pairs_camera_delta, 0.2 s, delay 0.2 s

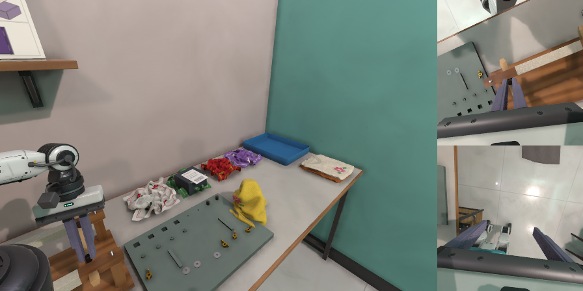R 356 170 106, 0 91 41, 66 31 -69, 128. L -334 275 514, 9 96 25, -89 19 -41, 12. Base. Head 49 24. Camera 614, 0 -91 -41

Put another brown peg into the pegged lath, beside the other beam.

L: position x=+0 y=+6 z=+3 grip=-12
